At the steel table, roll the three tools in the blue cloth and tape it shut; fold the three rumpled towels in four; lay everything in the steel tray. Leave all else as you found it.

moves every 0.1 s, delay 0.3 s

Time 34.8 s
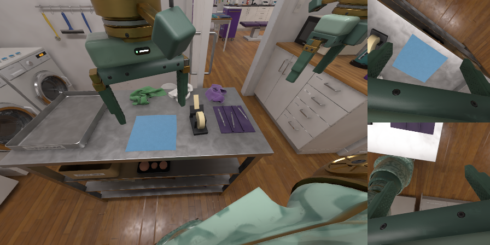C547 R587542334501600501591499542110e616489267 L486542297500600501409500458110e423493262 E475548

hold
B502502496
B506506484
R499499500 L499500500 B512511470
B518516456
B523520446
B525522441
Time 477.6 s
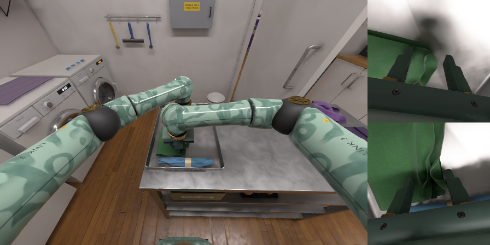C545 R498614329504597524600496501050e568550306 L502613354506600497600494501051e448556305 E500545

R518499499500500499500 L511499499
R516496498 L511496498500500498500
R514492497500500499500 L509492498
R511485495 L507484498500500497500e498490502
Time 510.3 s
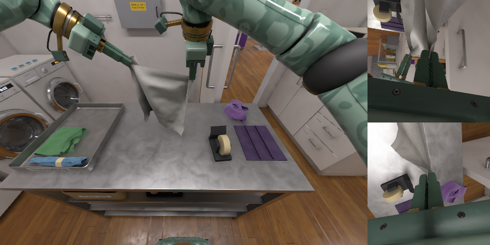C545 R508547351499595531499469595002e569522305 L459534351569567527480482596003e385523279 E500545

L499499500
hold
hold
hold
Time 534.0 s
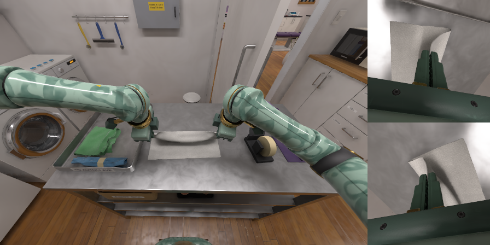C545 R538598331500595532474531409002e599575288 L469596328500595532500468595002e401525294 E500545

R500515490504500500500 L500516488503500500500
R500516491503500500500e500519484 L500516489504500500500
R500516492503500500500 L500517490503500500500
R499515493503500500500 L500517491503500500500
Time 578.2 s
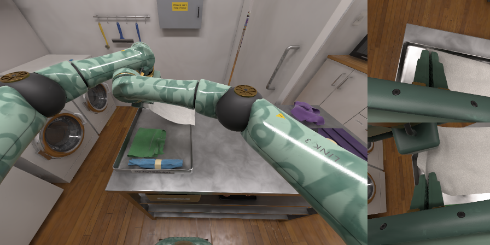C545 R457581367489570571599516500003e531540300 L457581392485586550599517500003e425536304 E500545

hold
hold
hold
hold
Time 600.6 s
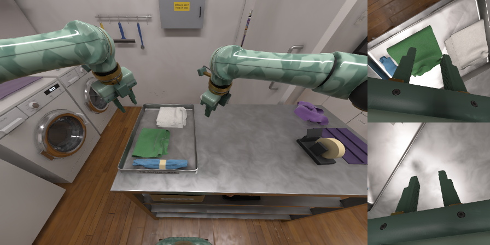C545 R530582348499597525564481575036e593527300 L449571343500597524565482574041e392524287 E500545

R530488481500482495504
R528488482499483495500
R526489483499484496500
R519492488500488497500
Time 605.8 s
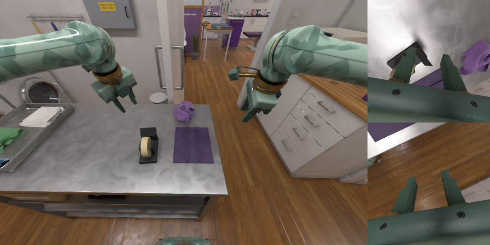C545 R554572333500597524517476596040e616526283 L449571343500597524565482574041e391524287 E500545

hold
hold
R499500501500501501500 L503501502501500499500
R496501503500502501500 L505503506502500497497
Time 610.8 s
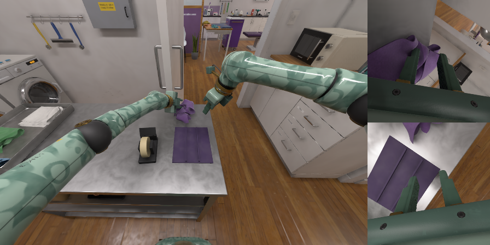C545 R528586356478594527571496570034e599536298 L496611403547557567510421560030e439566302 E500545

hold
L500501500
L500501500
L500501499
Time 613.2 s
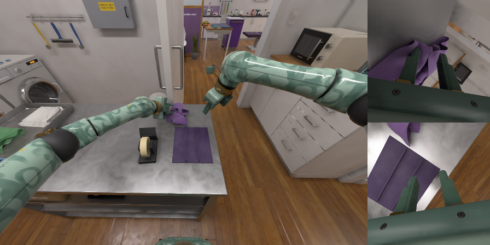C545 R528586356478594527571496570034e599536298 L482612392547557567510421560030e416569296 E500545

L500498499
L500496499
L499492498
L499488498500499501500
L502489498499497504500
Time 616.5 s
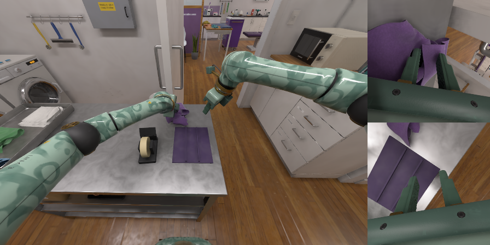C545 R528586356478594527571496570034e599536298 L487612394516568571514427567027e431567301 E500545

L500500501500500501495
L500499502
L500498502500500500497
L500498502
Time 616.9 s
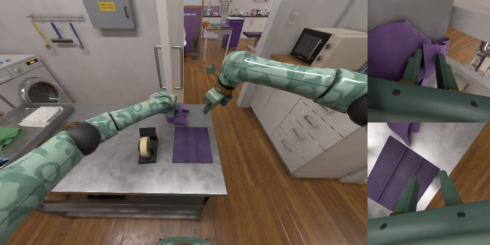C545 R528586356478594527571496570034e599536298 L487612394515568571515427567022e431567301 E500545

L500498501
hold
hold
L500499500501500500491
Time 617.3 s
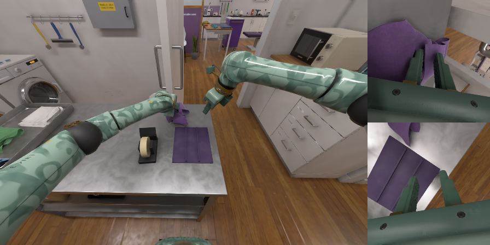C545 R528586356478594527571496570034e599536298 L487612395515569571515427567019e432567301 E500545

L500499500501500500491
L500500499500500500495
L500500499500500500495
hold
hold
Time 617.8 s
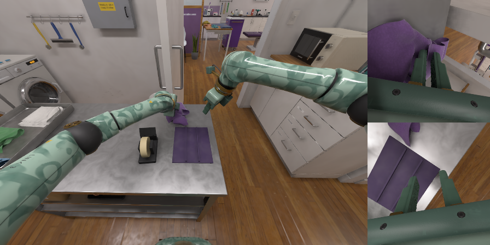C545 R528586356478594527571496570034e599536298 L487612395515568572515427566009e432567301 E500545

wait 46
R498500500 L499498499499500499500
R495501501 L498497499
R491502503500498500500 L497495499498501498500
R487503504500497500500 L497494499497502497500
R483504504501497500500 L496493499497503497500
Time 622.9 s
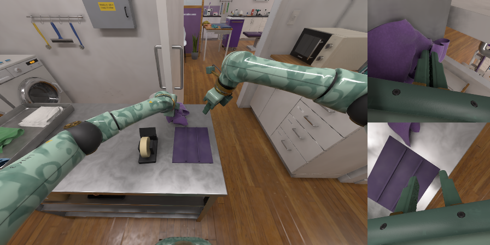C545 R528586356478594527571496570034e598536298 L487612395515568571514427567002e432567301 E500545

R481505505501497500500 L495492499497503497500
R481506505501496500500 L495491498497502496500
R481506506501496500500 L495491498496502496500
R481505506501496501500 L495492498496503496500
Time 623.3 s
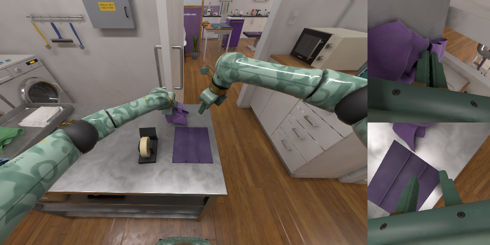C545 R522587357477594526569496573034e593537300 L486610395520570568513429569002e429565301 E500545

R481506505501497501500 L494492499496503496500
R481507505501497500500 L494493498495503496500
R482508505501497500500 L493493498495503497500
R483509504501497500500 L491493499495502497500
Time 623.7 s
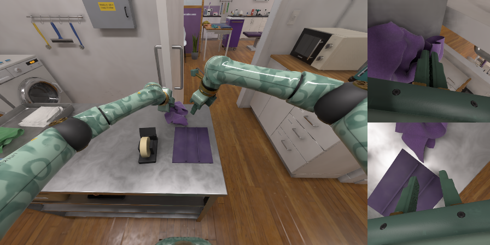C545 R514590360476594525564496577034e586540303 L483606394526572564512432572002e426563301 E500545

R483510504502497500500 L491493499495502496500
R483510504502497500500 L491493499495503496500
R483510504501497500500 L491493499495503497500
R483510504501497501500 L491493499495503497500
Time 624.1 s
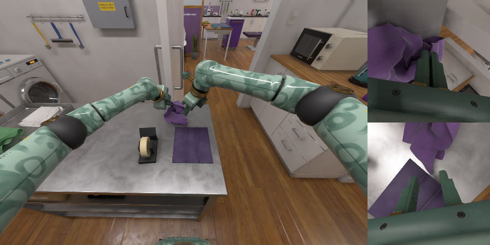C545 R506594362475593525561495579034e578543305 L480603394533575557511437577002e423562301 E500545

R483510504502497501500 L491494498495503497500
R483510504502497500500 L491493498495503497500
R483510504501497500500 L491493499495503497500
R484508504501498500500 L492494499495502497500
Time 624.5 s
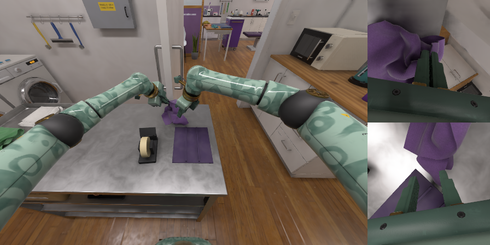C545 R498599364473593525557494582034e571546306 L476600393539577550512442581002e422560301 E500545

R487507503502498500500 L493494499496502497500
R491505502 L495495499498502498500
R495502501 L498498499499501499500
R498500500 L500499499
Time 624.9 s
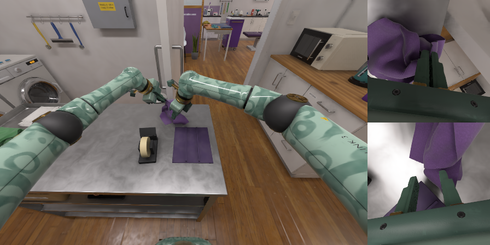C545 R491604366472593525553493584034e562549306 L472598393545579542512448584002e423558302 E500545

R499500499 L500499499
hold
hold
hold
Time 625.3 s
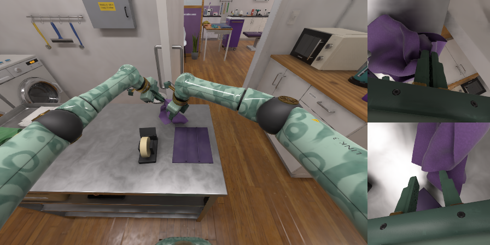C545 R488605367472592526552492585034e559550306 L471597393548579539513450585002e423557302 E500545

hold
hold
R501499499
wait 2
R500499500
hold
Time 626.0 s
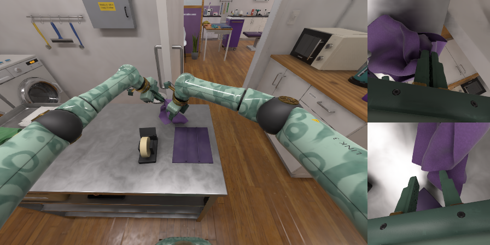C545 R488606367472592526552492585034e559550306 L471597393547579539513450585002e423557302 E500545

R499500499500498500500
R498501499500497501500
R495504498500494501497
R492507497501491501500
R490509497501489501497
R490509497501488501500
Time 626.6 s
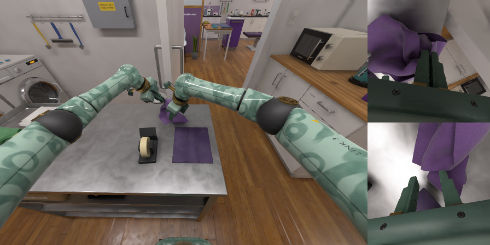C545 R488606367471592525550492586034e559551306 L471597393547579539513450585002e423557302 E500545

R490509497501489501500
R490508497501491500500
R490507498501494500500
R491507499500497501500
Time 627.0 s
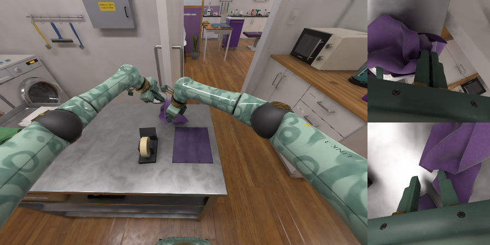C545 R484610366466592521536492593029e556554305 L471597393547579539513450585002e423557302 E500545

R493506501
R493506501
R493505502
R495504503
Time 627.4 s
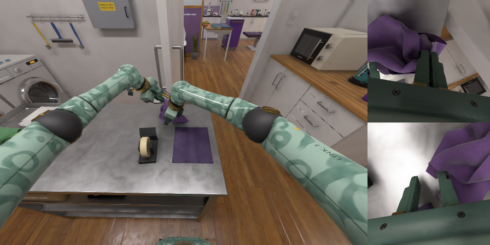C545 R479614365463591518526492596029e551557304 L471597393547579539513450585002e423557302 E500545

R496504503
R498502503
hold
hold
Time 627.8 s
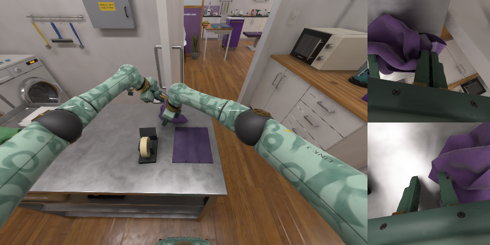C545 R476616366463591517526492596029e546558303 L471597393547579539513450585002e423557302 E500545

R501500500
hold
hold
hold
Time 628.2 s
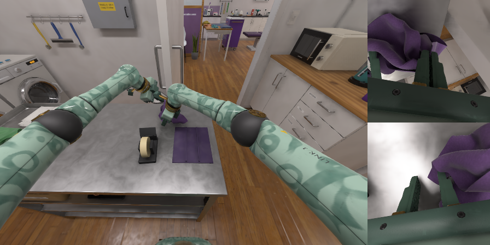C545 R476617367463591517526492596029e543558303 L471597393547579539513449585002e423557302 E500545

R500497499501499500497
R501495499501499501495
R503491500501499502500
R503488499501499503497
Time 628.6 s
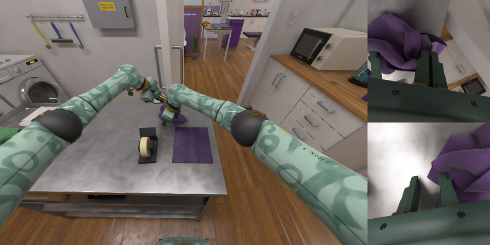C545 R476617367463591518526492596029e543558303 L471597393547579539513450585002e423557302 E500545

R504487499501498503500e515494504
R503487498501498503497
R501489497500498503500
R499494495500499503500
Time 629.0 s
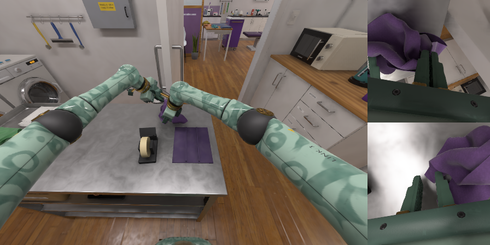C545 R477613367460590519525491597021e548557304 L471597393548579539513449585002e423557302 E500545

R495499494
R494503494
R494507495
R496510497500500500497
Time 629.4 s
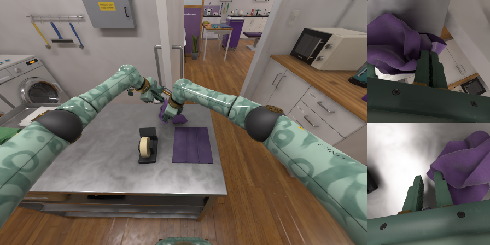C545 R477610366456588519523491597018e553556305 L471597393547579539513450585002e423557302 E500545

R498511499
R498511500
R498509500
R499505500
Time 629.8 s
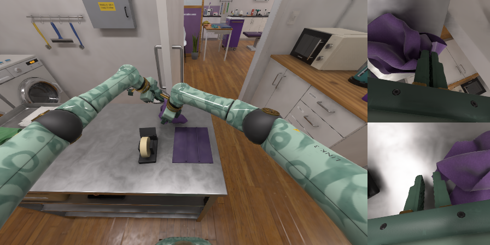C545 R475613364455588518523491597015e552558304 L471597393547579539513450585002e423557302 E500545

hold
hold
hold
hold
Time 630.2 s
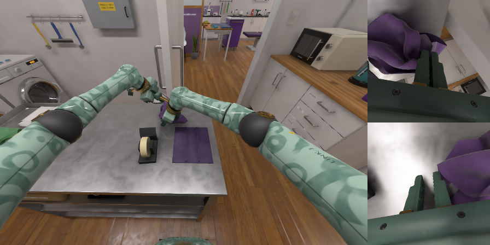C545 R474617365455588518523491597015e550560304 L471597393547579539513450585002e423557302 E500545

R501500500
R502501500500500500504
R503501501
R503501502500500500504
R503500503
R502500503
R501499503
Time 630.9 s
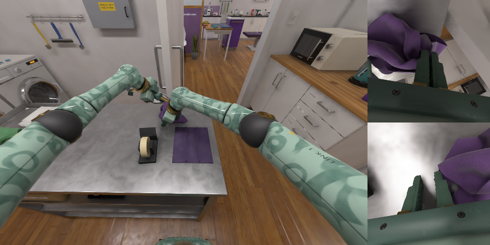C545 R475617365455588518523491597019e550560303 L471597393547579539513450585002e423557302 E500545

R500499502
hold
hold
hold
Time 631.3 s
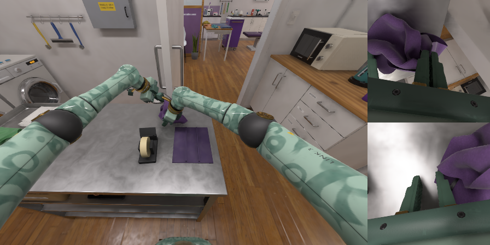C545 R476618366455588518523492597023e549560303 L471597393547579539513450585002e423557302 E500545

R501498499
R501496499
R502495501
R502495502
R502498503
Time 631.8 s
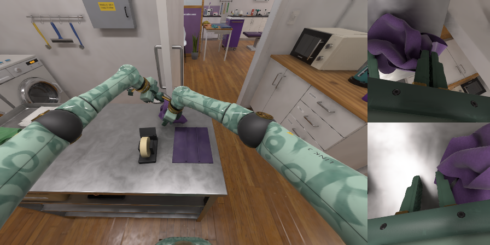C545 R476617367455588518523492597023e549560303 L471597393547579539513450585002e423557302 E500545

R502502503
R501504501
R501503500
R500502500
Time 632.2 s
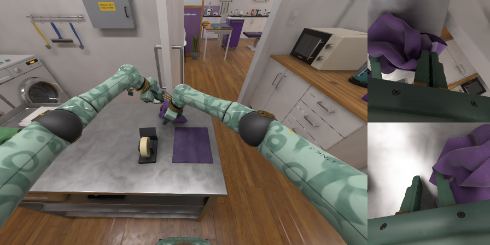C545 R477616368455588518523492597023e549559304 L471597393547579539513449585002e423557302 E500545

hold
hold
hold
R501500499
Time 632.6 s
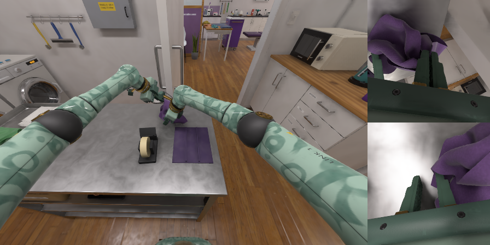C545 R477618368455588518523492597023e548560303 L471597393547579539513450585002e423557302 E500545

R501501499
R500502499
R500502500
R500502500
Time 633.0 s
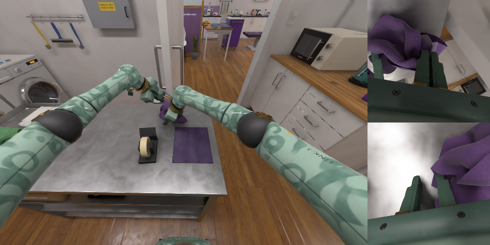C545 R477618368455588518523492597023e548560303 L471597393547579539513449585002e423557302 E500545

R500502499
R500503499
hold
R500503500500500500500
hold
